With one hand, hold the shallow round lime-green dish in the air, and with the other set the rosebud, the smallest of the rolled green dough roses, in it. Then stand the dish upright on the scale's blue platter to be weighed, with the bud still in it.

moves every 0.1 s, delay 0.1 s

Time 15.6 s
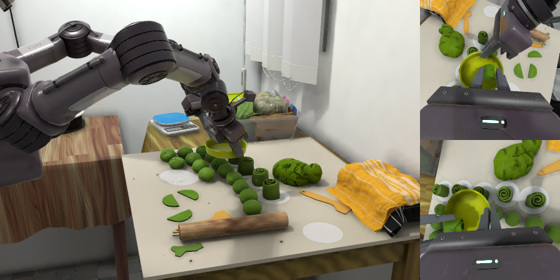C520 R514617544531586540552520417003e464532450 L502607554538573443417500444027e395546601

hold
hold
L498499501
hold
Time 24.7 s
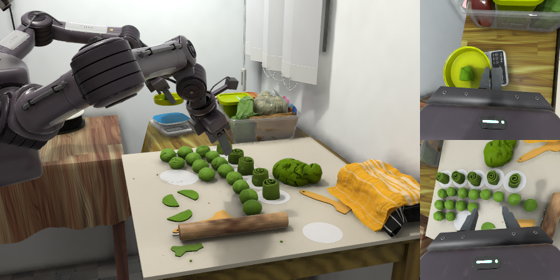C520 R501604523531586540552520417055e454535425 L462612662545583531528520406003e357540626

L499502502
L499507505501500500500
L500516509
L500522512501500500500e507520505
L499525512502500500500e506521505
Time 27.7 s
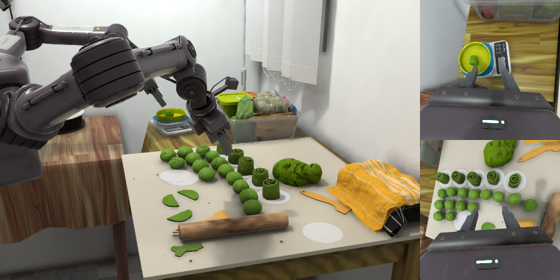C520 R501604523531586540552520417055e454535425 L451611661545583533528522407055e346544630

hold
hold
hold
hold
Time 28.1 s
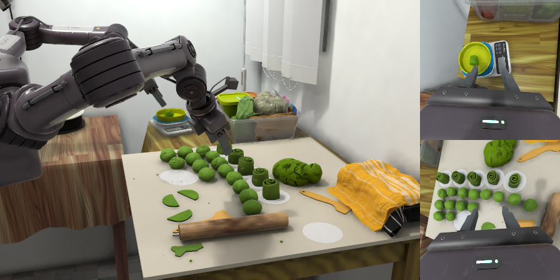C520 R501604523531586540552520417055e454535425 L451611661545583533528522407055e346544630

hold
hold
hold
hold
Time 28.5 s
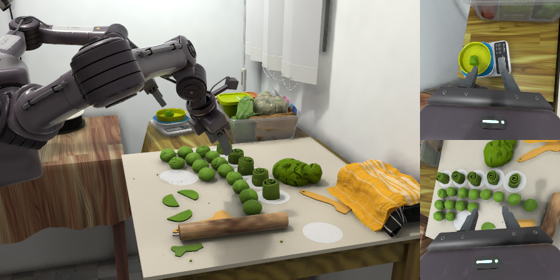C520 R501604523531586540552520417055e454535425 L451611661545583533528522407055e346544630

done
